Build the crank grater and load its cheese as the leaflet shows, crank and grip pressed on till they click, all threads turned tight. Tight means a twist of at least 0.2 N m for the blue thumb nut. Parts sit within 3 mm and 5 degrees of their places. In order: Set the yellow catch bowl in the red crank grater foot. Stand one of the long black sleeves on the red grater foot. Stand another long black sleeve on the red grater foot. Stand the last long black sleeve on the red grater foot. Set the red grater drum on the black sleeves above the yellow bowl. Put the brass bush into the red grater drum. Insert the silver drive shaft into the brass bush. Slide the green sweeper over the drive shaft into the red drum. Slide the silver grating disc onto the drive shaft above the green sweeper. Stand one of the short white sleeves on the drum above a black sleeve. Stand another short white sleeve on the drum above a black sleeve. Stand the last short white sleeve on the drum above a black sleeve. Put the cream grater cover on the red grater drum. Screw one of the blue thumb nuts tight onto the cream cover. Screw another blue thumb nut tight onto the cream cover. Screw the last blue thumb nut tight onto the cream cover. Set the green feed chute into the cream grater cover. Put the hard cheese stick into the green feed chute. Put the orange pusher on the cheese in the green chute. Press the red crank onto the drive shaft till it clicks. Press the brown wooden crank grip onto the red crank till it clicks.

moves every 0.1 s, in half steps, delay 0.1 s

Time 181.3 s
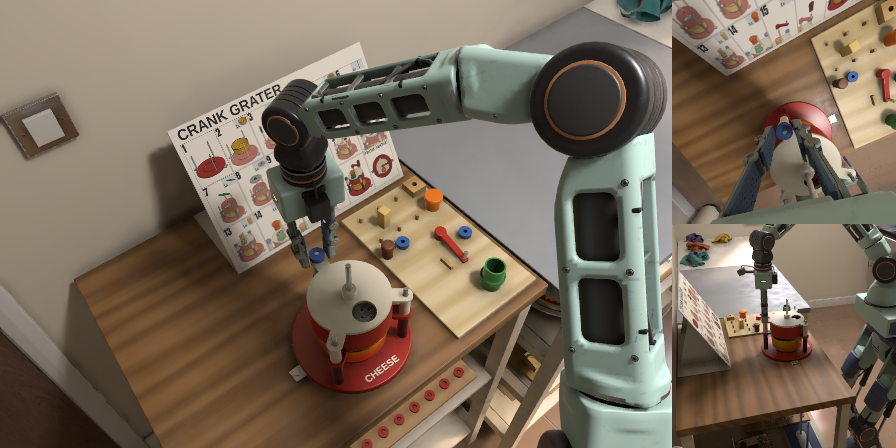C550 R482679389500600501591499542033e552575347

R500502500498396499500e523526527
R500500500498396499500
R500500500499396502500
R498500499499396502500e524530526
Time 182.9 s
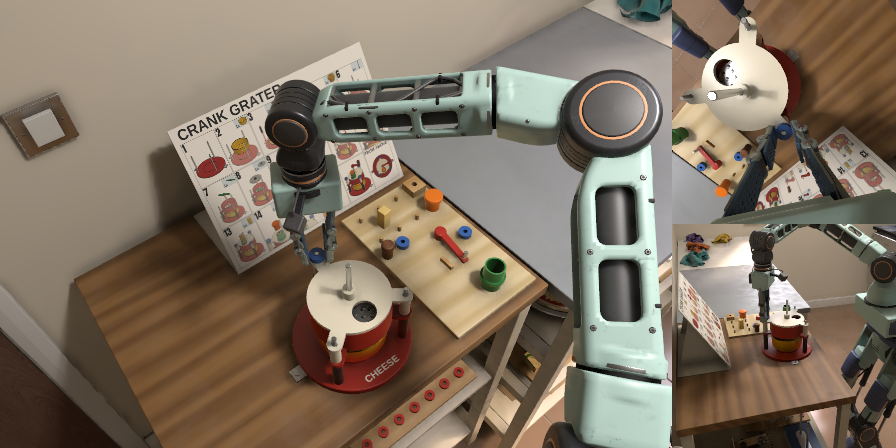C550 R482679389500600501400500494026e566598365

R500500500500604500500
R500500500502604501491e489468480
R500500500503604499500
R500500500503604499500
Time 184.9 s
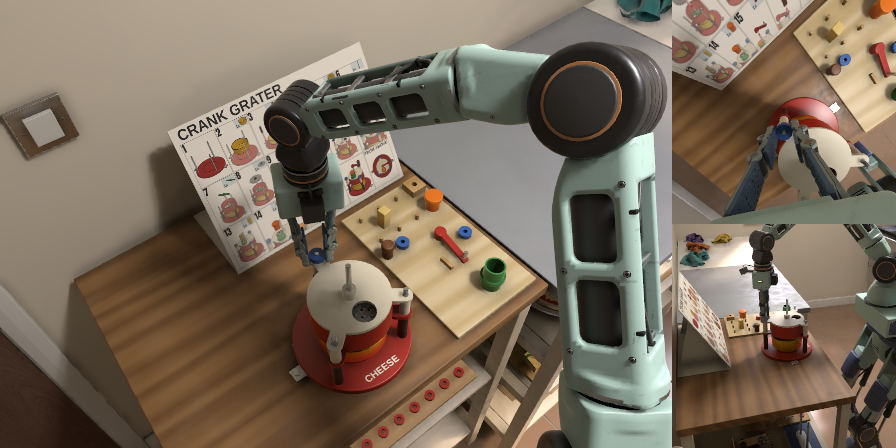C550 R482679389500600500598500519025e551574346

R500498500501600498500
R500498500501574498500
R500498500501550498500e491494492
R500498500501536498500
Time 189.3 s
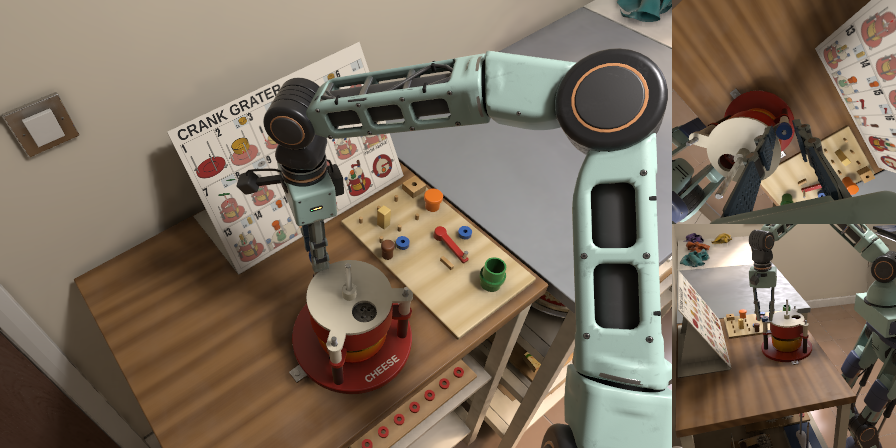C550 R482679389500600501460500592033e561586358

R499500502498396499500
R500502500498396499500e514536523
R500502500500396500500
R500500500500396500500
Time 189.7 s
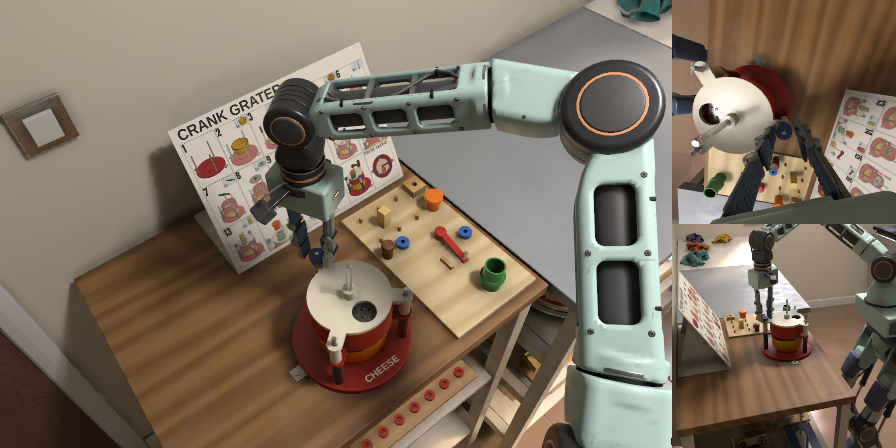C550 R482679389501600500411500546033e564594363

R499500497498410499485e508530517
R498500499498482499500
R501500503500562500500
R499500502502598501500e493468482
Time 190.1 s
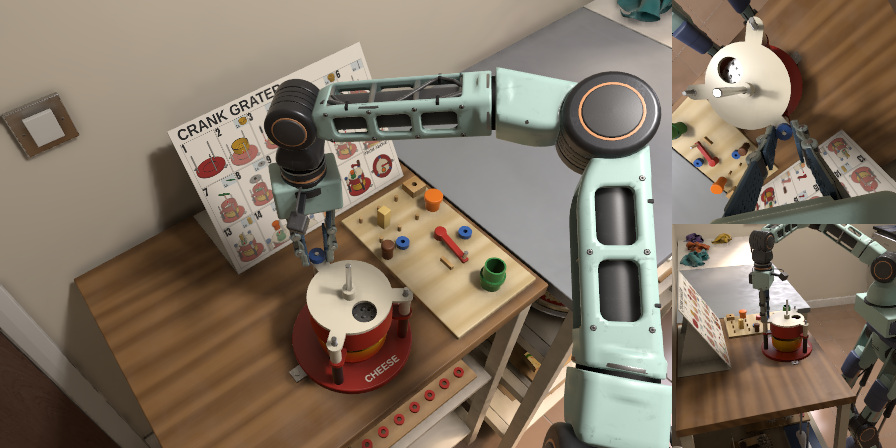C550 R482679389501600500401501487026e566599366

R499500502502604501500
R500500500502606501500e489468480
R500500500503604499500
R500500500503604499500
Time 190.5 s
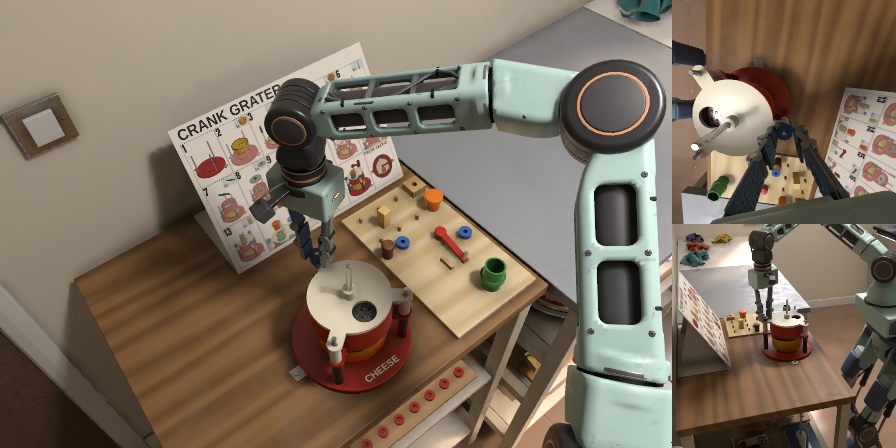C550 R482679389500600500418500558026e564592362

R502500501503602499500e486468477
R502500501503604499500
R502500501503604499500
R503500499503606499500e481470474
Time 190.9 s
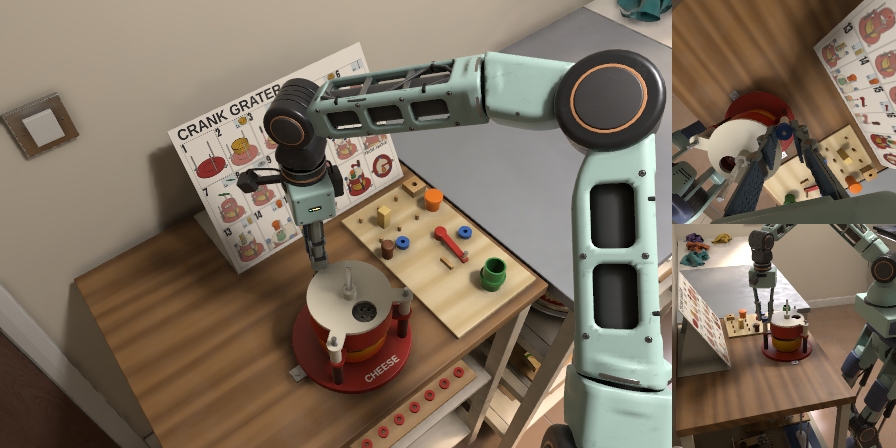C550 R482679389500600500481500598026e560585357

R503500499503602499500
R503500499501602498500
R501500498501602498500e476474474
R501498498501604498500
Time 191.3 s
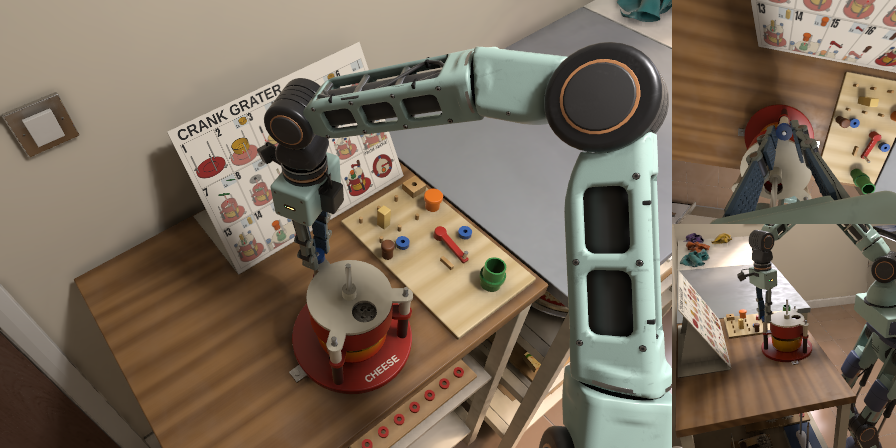C550 R482679389499600500548500588026e556579351

R501498498501602498500e475478476
R501498498501602498500
R501498498501602498500
R501498498502604496500e475484476
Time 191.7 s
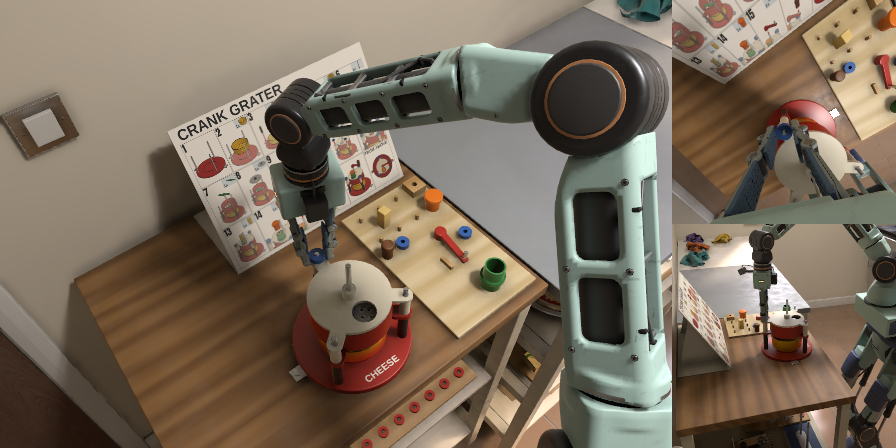C550 R482679389499600500598501520026e551574346

R499498497502602496500
R499498497501604498500
R499498497500606500500
R499498497500602500500e481492483
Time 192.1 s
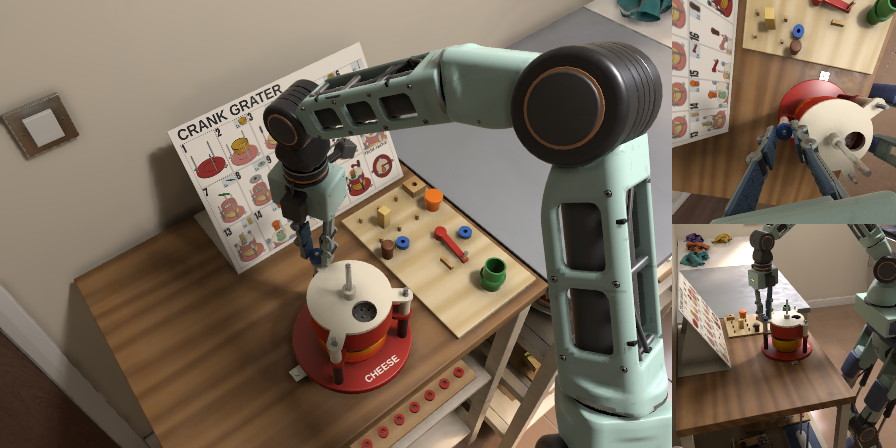C550 R482679389500600501584501445026e546571341

R498498499500600500500
R498498499500604500500
R498498499501596498500
R498498499501562498500
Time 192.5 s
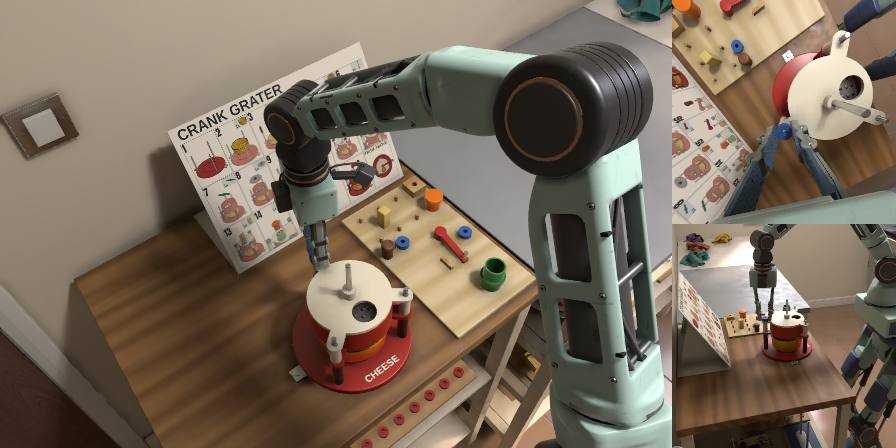C550 R482679389500600500522500403026e541569337

hold
hold
hold
R497498501500454500510e515504511
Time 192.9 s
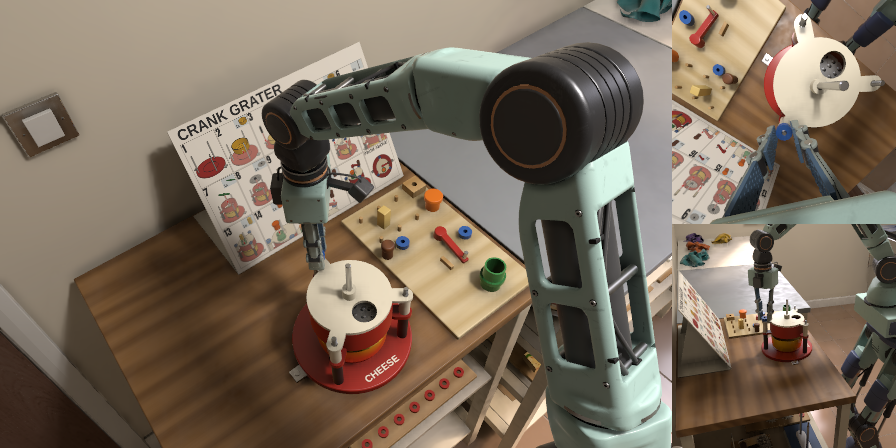C550 R482679389501600500495500400026e539569335

R497498501499408502507
R498498499499392502500
R502500501500390500500e526508520
R500502500500388500500
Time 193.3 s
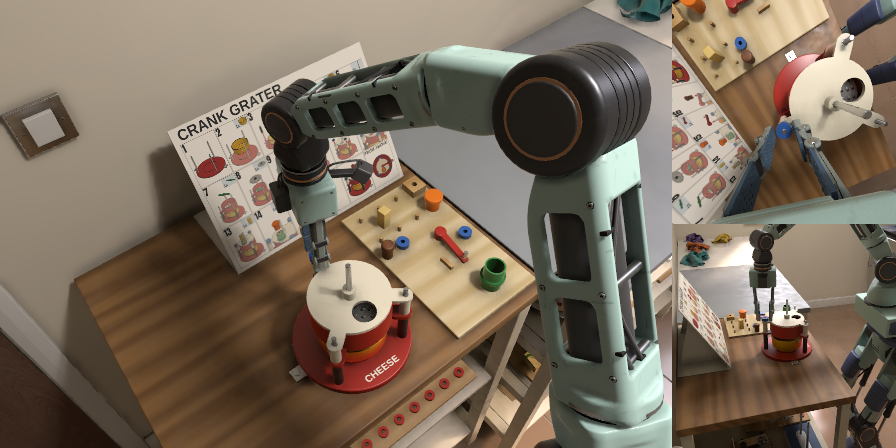C550 R482679389500600500546500411033e542570338

R502502501498388499500
R501500498498390499500e525516524
R500500500497392501500
R502500501497390501500
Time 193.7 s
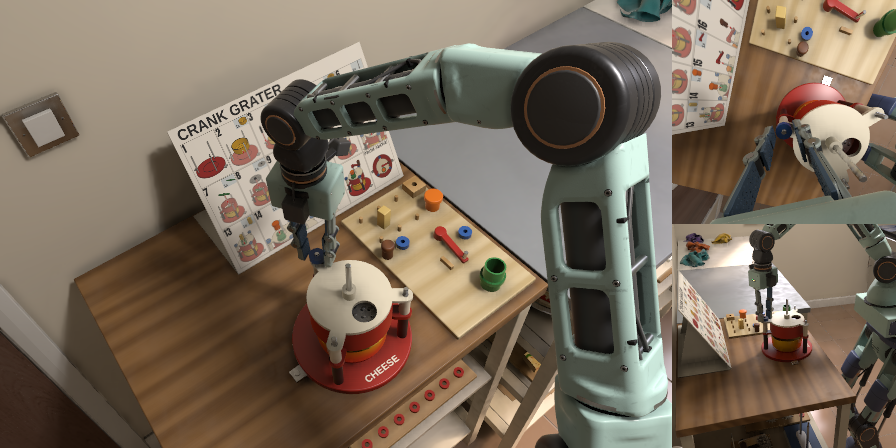C550 R482679389501600501593500464033e547572343

R500502500500392500500e525518524
R498502499500390500500
R500500500498392499500
R500500500498392499500e525526528
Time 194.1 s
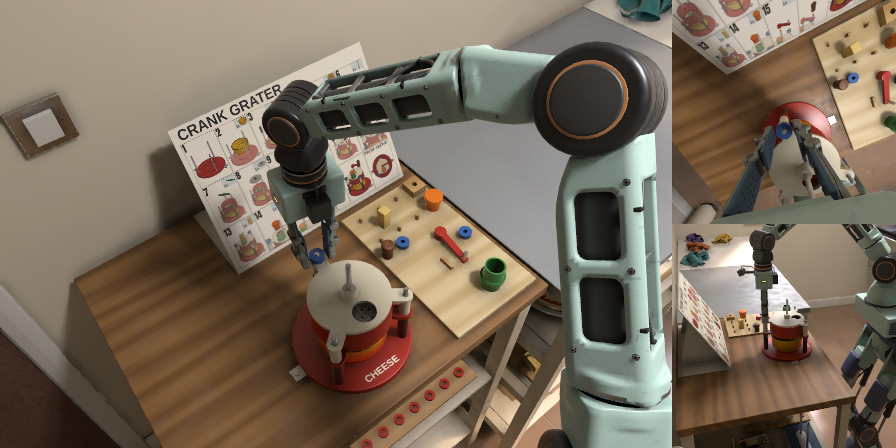C550 R482679389500600501585499553033e553576348

R500500500498392499500
R500500500499392502500
R500500500499390502500e526530526
R501502498498390499500
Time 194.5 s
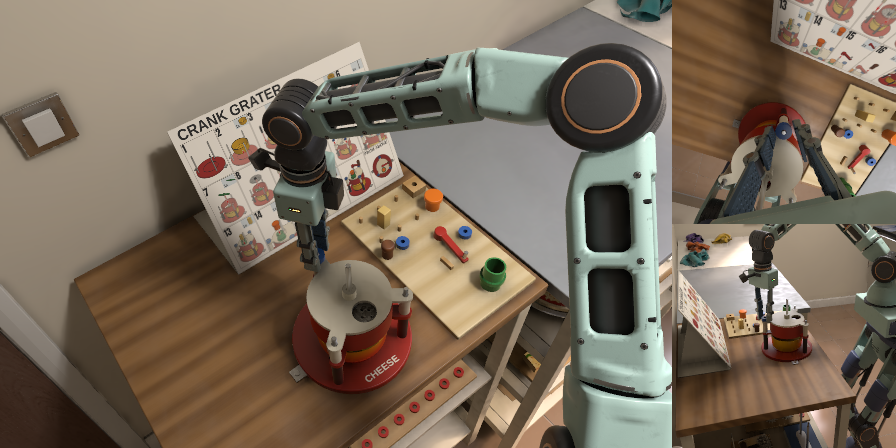C550 R482679389500600501521499598033e558582354

R499502502498392499500
R500500500500392500500e517534525
R500500500500392500500
R500500500498392499500
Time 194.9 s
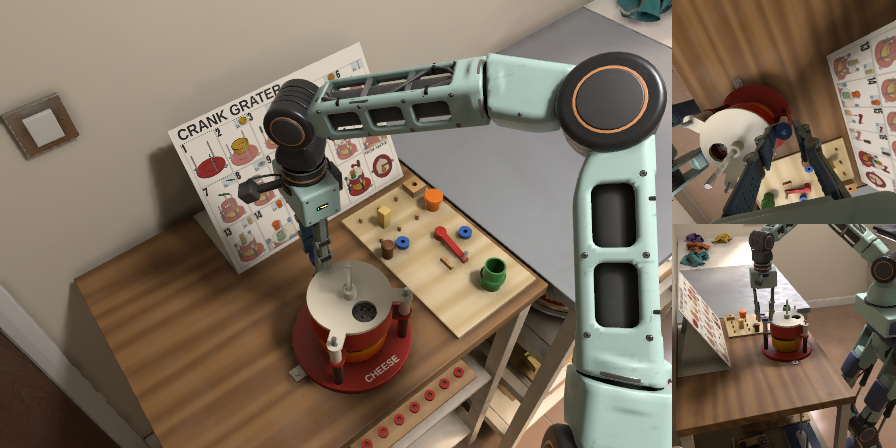C550 R482679389500600501451500587033e562589359

R500500500498408499485e513532521
R500500500500476500500
R500502500500556500500
R499500497500592500500
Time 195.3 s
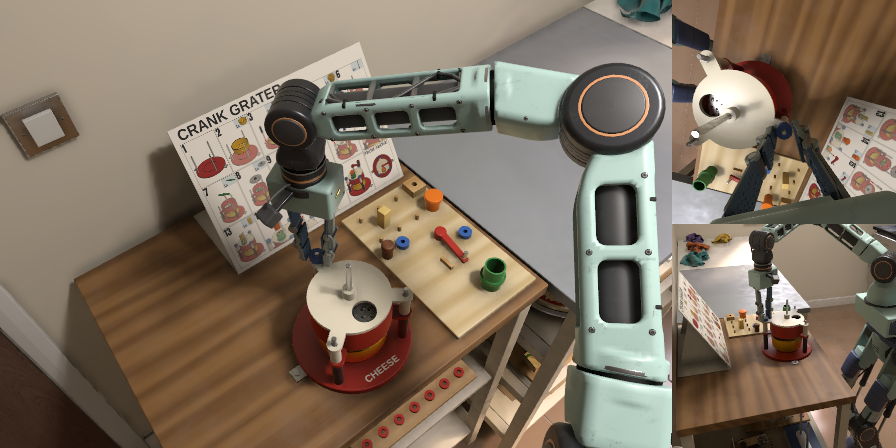C550 R482679389500600501406500535029e565594363

R500500500502600501500e487470479
R500500500503600499500
R500500500503600499500
R500500500503600499500e482470477
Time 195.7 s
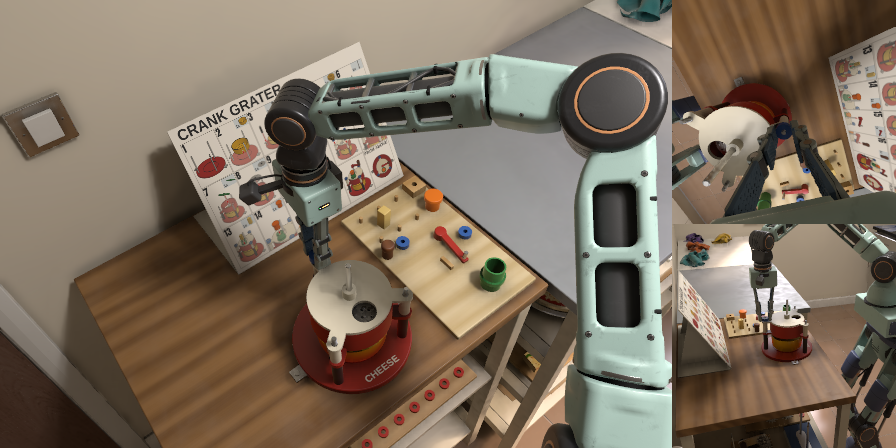C550 R482679389500600500456500590024e562588359

R500500500503600499500
R500500500503600499500
R500500500503598499500e480474476
R500500500503598499500
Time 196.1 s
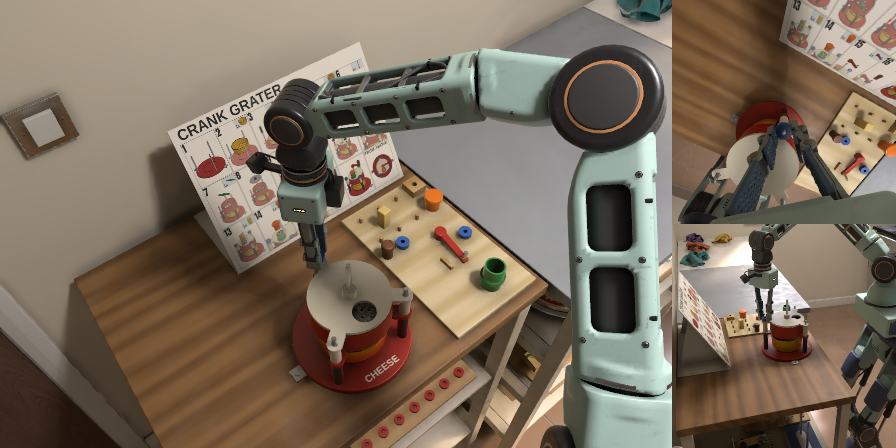C550 R482679389500600500529500596024e557581353

R500500500503594499500
R500500500503572499500
R500500500503544499500
R500500500501534498500e492494494
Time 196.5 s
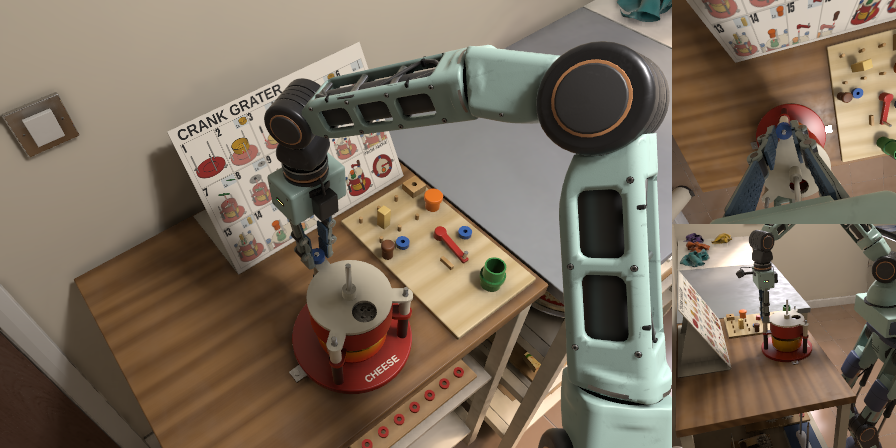C550 R482679389500600500579500561024e554577349

R500500500501534498500
R500500500501532498500
R500500500501534498500
R500500500501542498500
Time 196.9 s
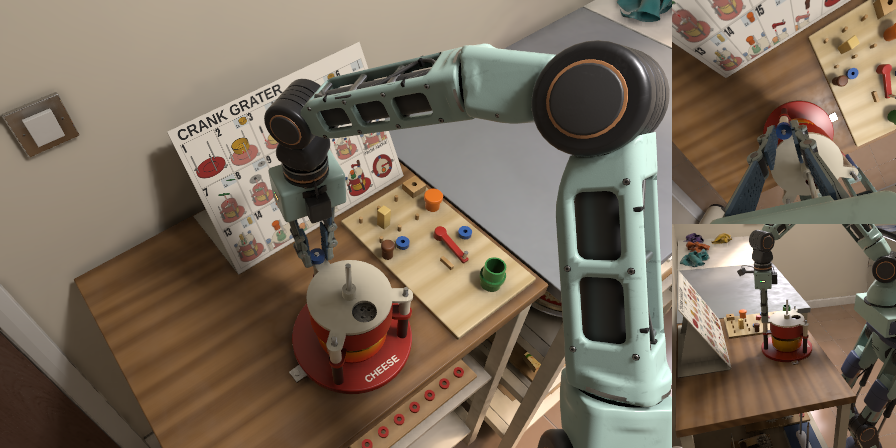C550 R482679389499600500593501536024e552575347

R500500500501550498500e487492490
R500500500501556498500
R500500500501556498500
R500500500501556498500
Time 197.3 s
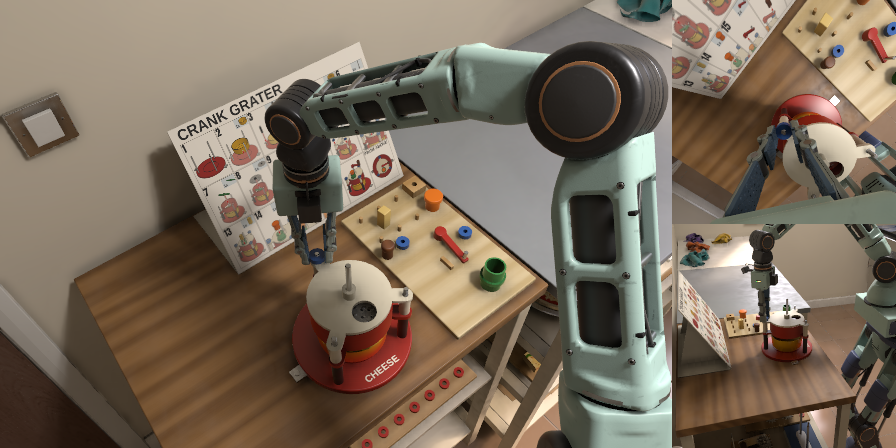C550 R482679389499600500600501506024e550573345

R500500500501554498500e487494490
R500500500500488500500
hold
hold
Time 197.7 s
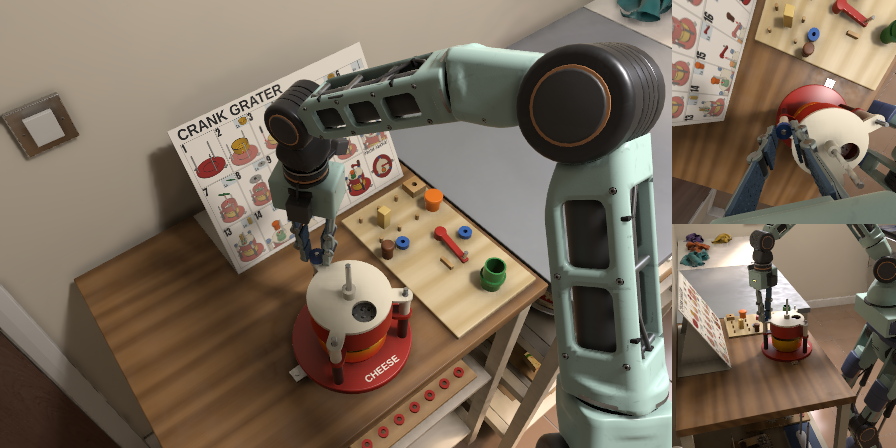C550 R482679389499600500598501478024e548572343

hold
hold
R500500500500508500500
R500500500500518500500
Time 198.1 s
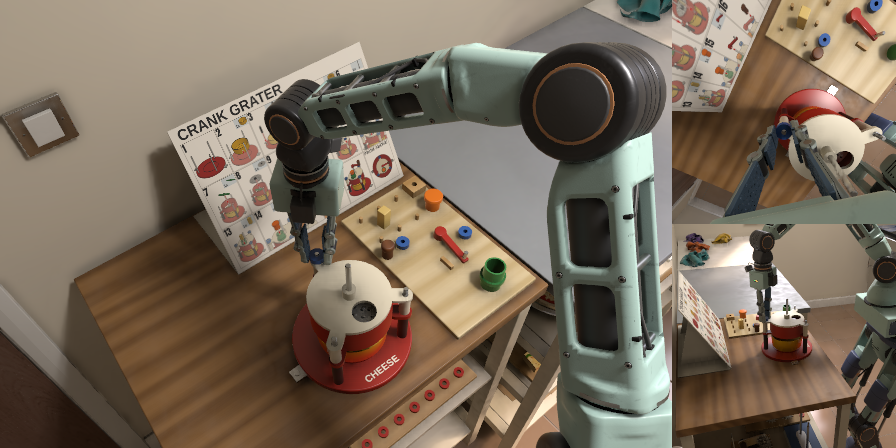C550 R482679389499600500599501484024e549573344

R500500500500524500500
R500500500500524500500
hold
R500500500500506500500
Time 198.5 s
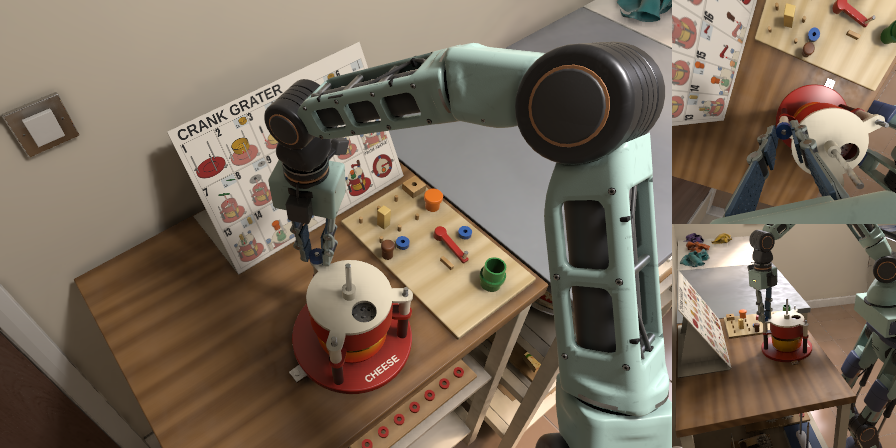C550 R482679389499600500595501470024e548572343

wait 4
R500504500
hold
hold
R500500500500500500500
hold
hold
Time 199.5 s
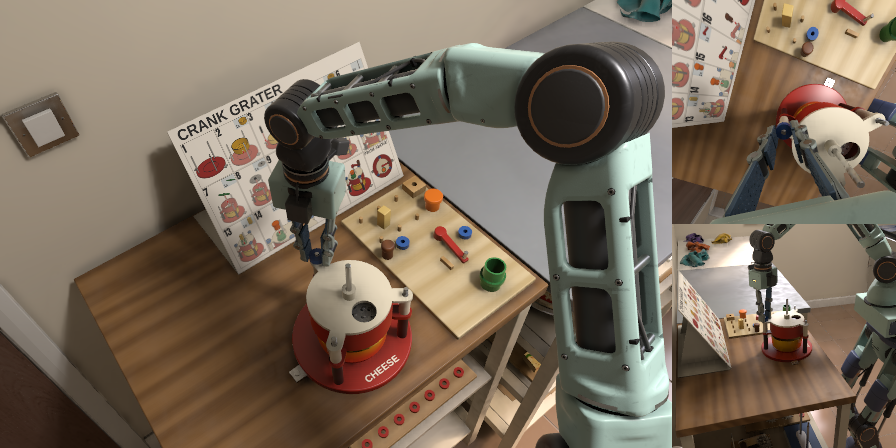C550 R482679389499600500595501469024e547572342

hold
R500500500500500500512
hold
hold
hold
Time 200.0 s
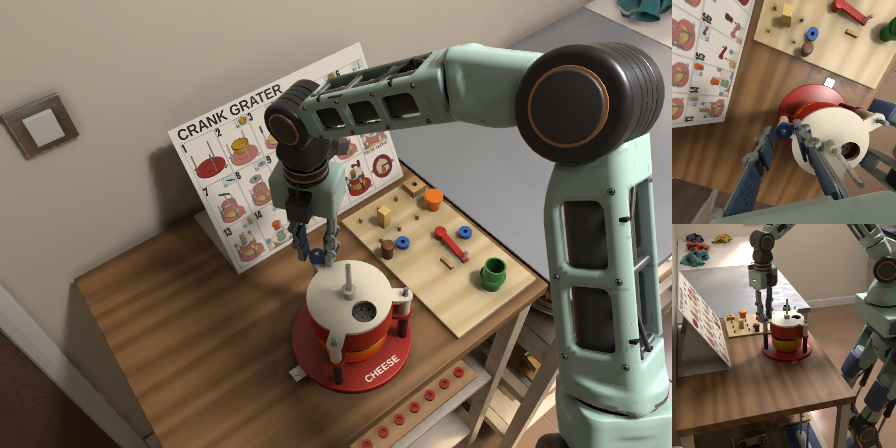C550 R482679389499600500595501469037e547572342

hold
hold
R509470504500502500500
R523448512500504500500
R551466524500510500500
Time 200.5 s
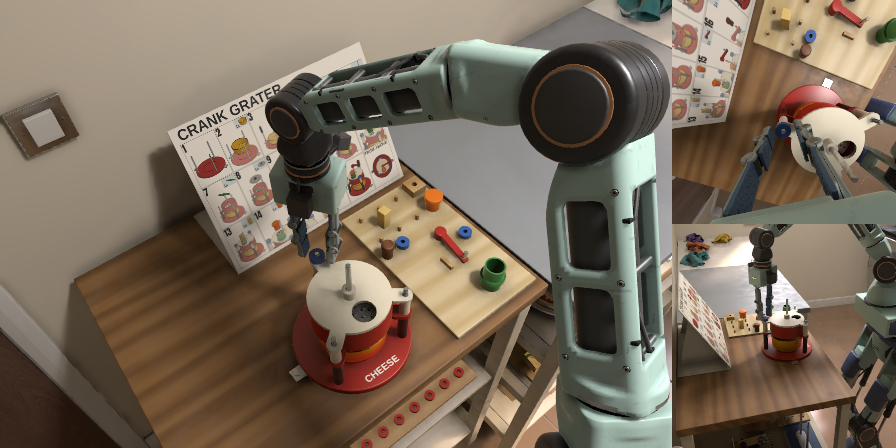C550 R483675389499600500595501468036e548571341

R574506536500514500500
R586532544500516500500e537504510
R586542544500516500500
R582544542500514500500
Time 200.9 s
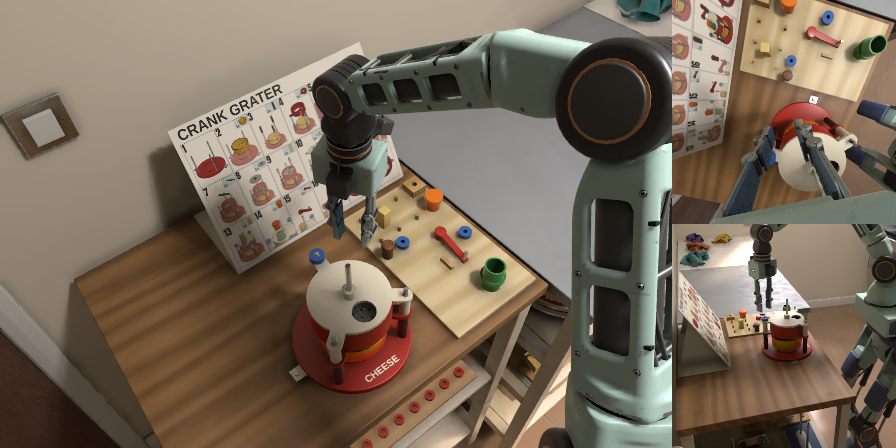C550 R499677397499600500591501459036e555569340

R585546541500514500500
R584544538500516500500
R585546541501516498500e534520521
R582544542501514498500
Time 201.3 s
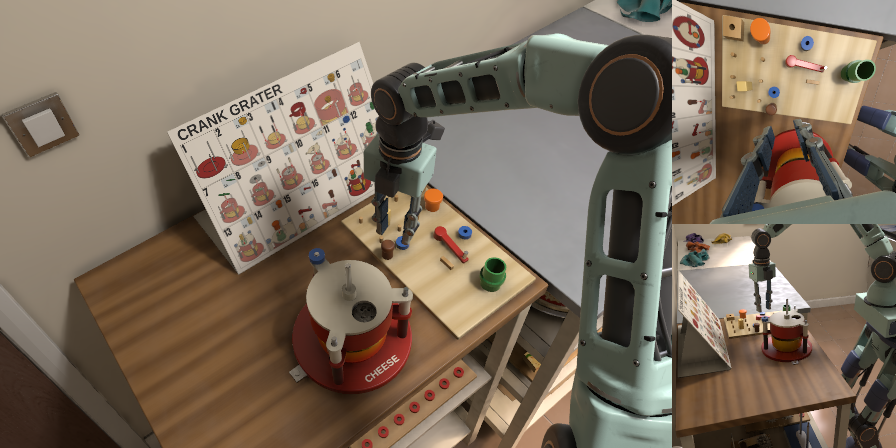C550 R518687406499600500586501449036e562572344

R585544541501514498500
R585544541501516498500
R580542541502514501500
R579544539502514501500e536532522
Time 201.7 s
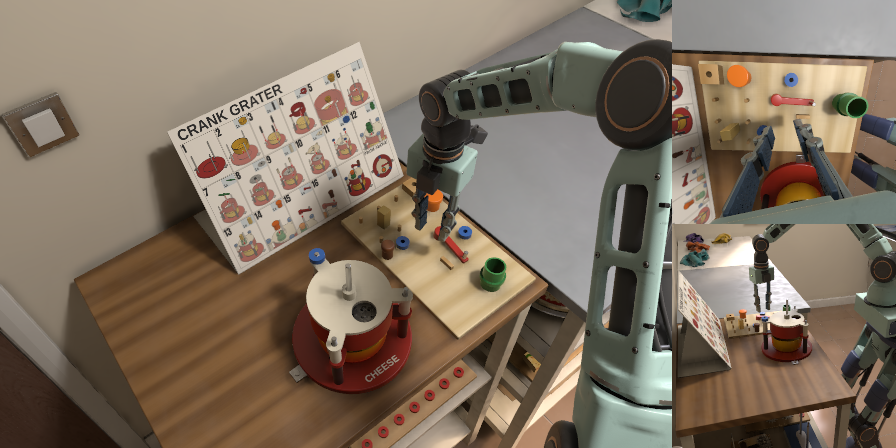C550 R536696416500600500579500439036e568578349

R574540536501514498500e532532521
R557530529501510498500
R536518518503506499500
R522510510
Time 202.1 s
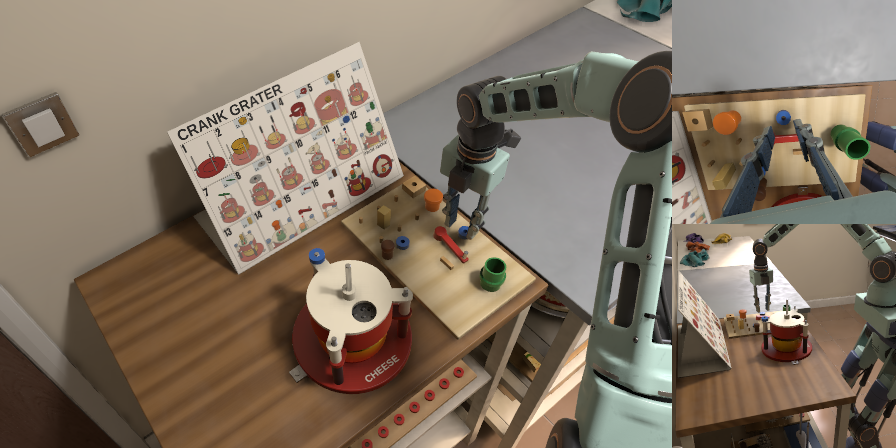C550 R550704423500600500574501433036e575585354

R511506505500502500500
hold
hold
hold
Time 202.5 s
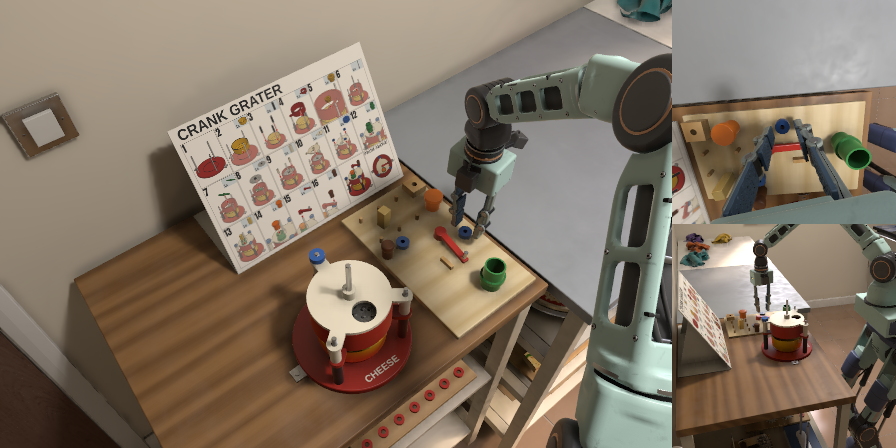C550 R553705424500600501573501432036e577586354

hold
hold
R498512504
R499524506501498498500
R500526504
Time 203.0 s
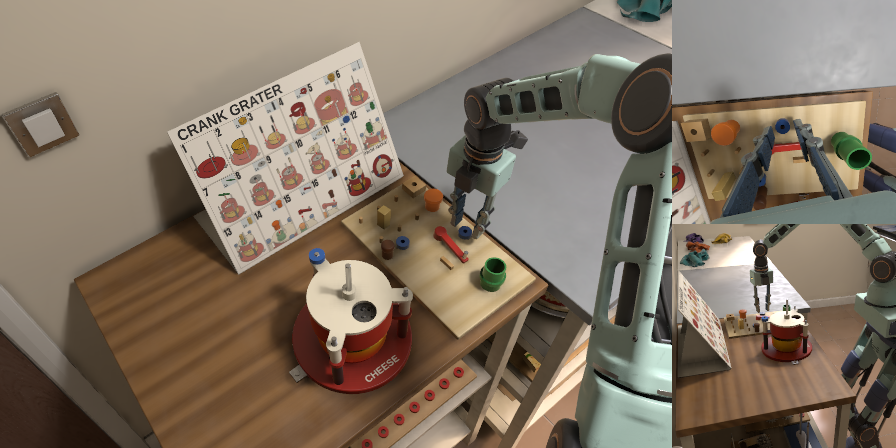C550 R552706424500600501573501432036e576586355

R500518500
R500512500
R500508500
hold
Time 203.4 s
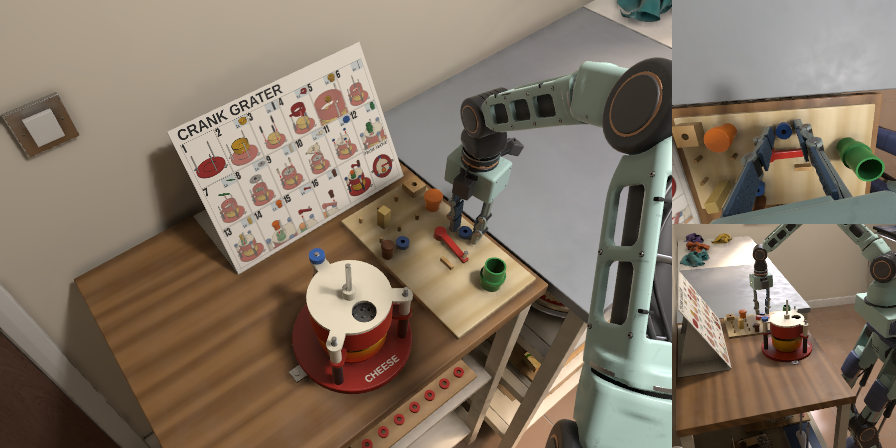C550 R552711424500600501574500432036e576589357

hold
R500500500500500500484
hold
hold
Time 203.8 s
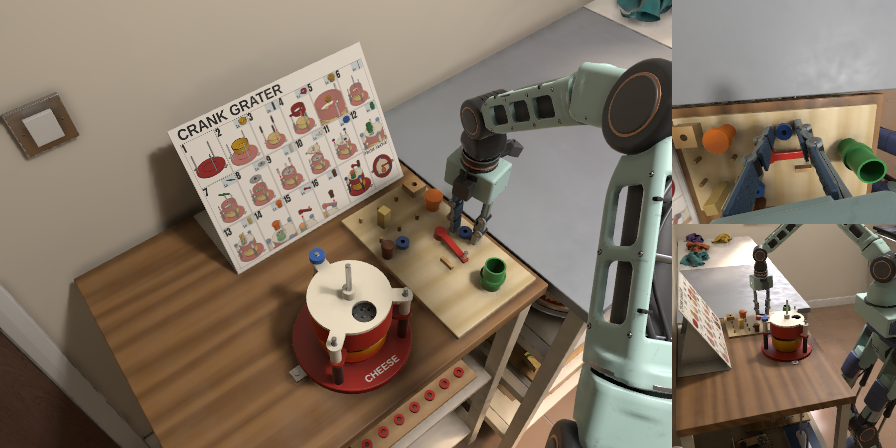C550 R552711424500600501574500432035e576589357

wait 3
R500500500500500500494
hold
hold
R494466493
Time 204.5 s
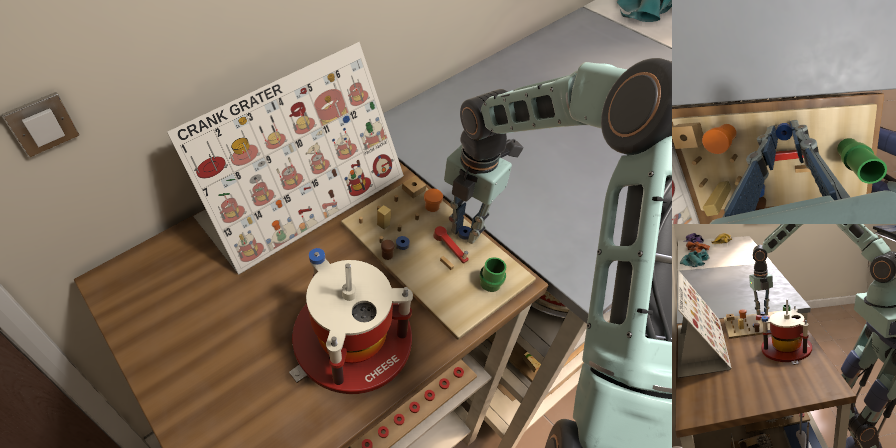C550 R552711424500600501574500432025e576589357

R488432482500498500500
R477424462500484500500
R466438444499472502500e501450452
R455450433498466499500e500452450
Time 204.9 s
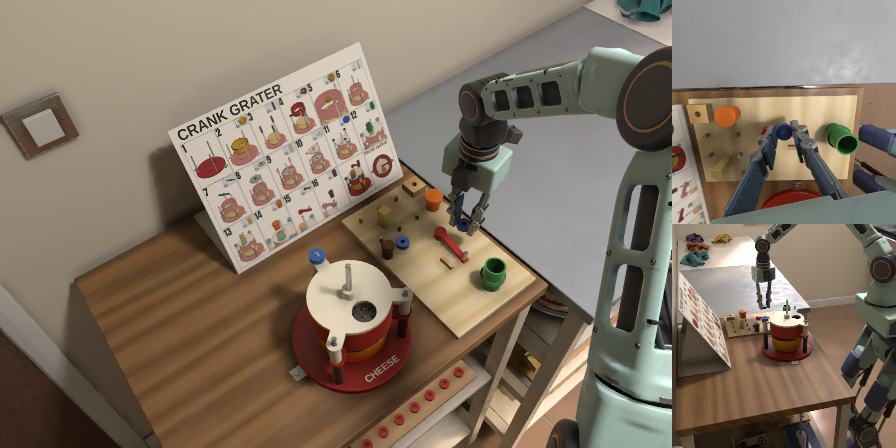C550 R549698418500600502579501439025e574581350

R452454425498464499500
R447454420497462501500
R446454418497462501500
R446454418498462499500
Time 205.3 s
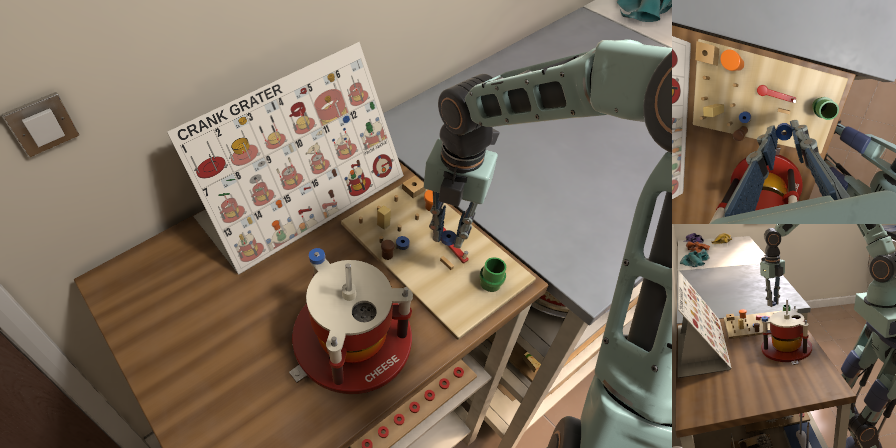C550 R538688402500600502593501462025e573570338

R447454420498464499500
R447454420497464501500e482466436
R448456423497464501500e483470438
R452460429497464501500e479474438
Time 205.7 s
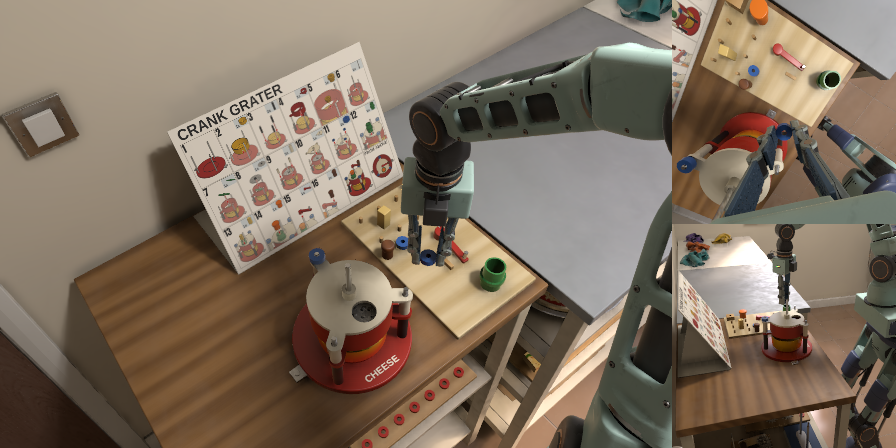C550 R526678384500600502599500489025e568561324

R457466438498468499500e476478444
R469478456498478499500
R481490472497488501500
R489498484
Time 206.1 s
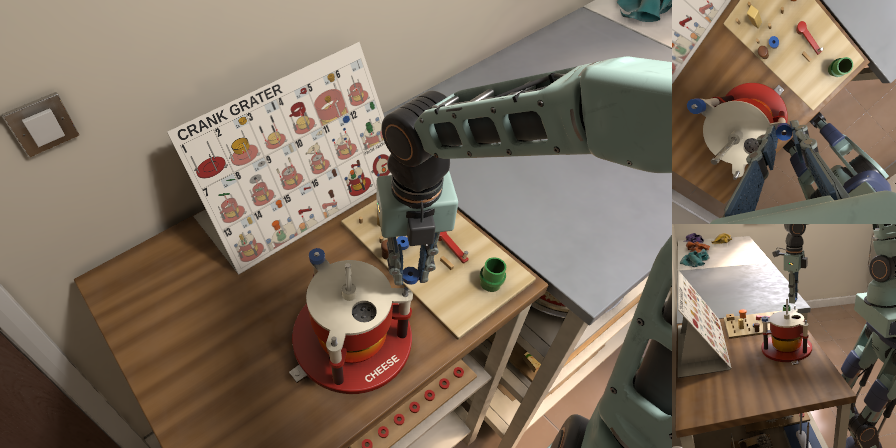C550 R518672372501600502600499510025e563556311

R494502493
R497502497
hold
hold
R499510502
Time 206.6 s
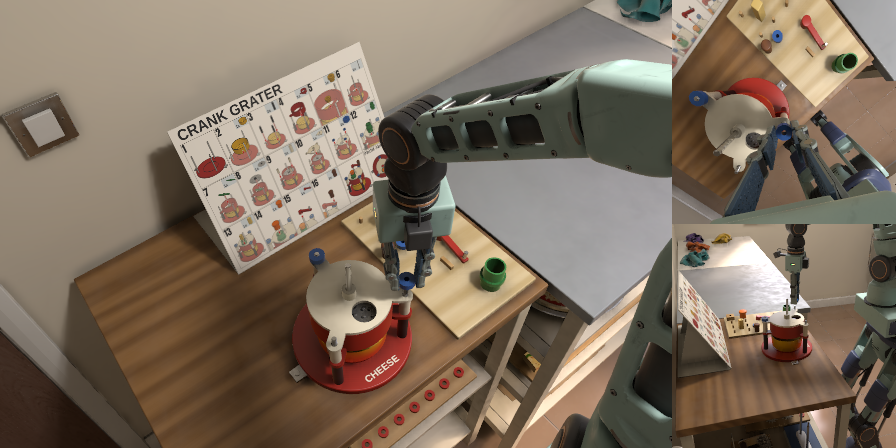C550 R517672371500600501599500511025e562555310

R499520502498500499500
R500518500
R500510500
R500508500
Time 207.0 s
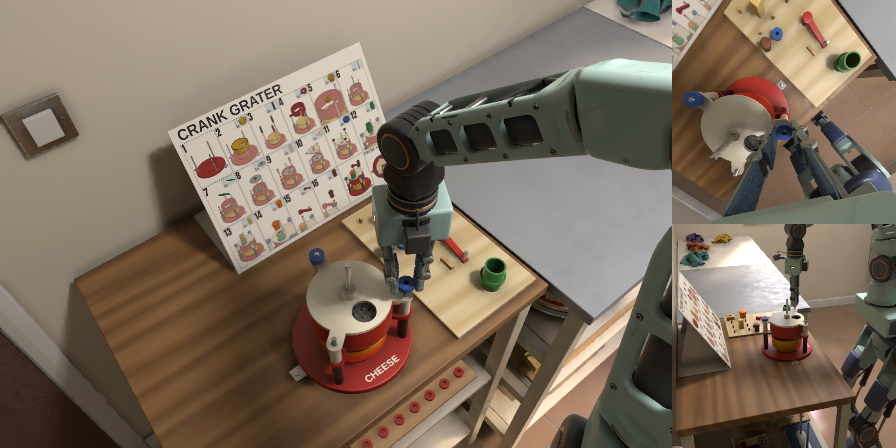C550 R517675371501600500599499511025e563557313

R500508500
hold
hold
hold
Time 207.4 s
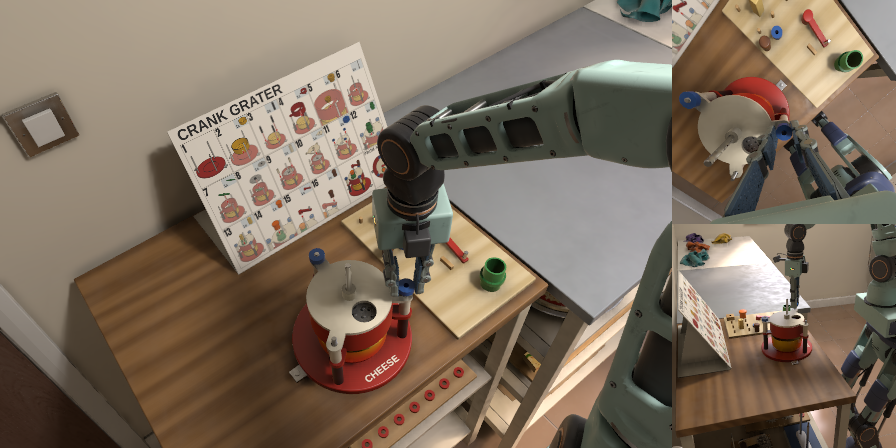C550 R517676371500600500599499511025e563557315

R499506502
R499512502
R500512500
R500508500
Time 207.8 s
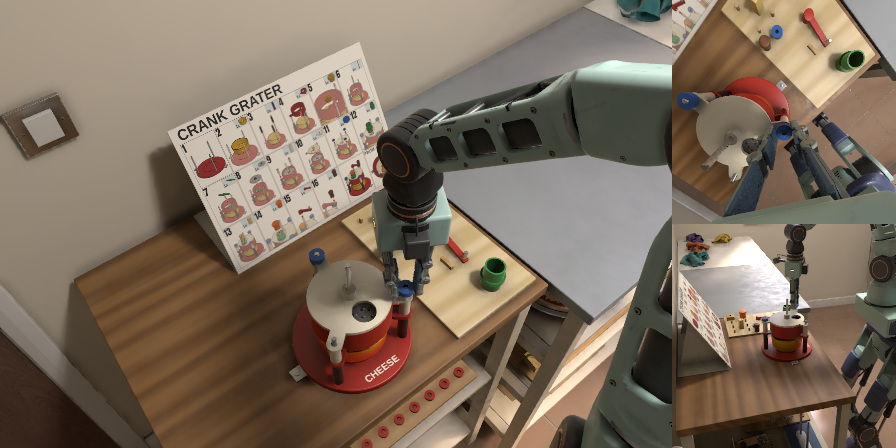C550 R517678371500600500599499510025e563557316

hold
hold
R500502500500540500492
R500502500500580500500
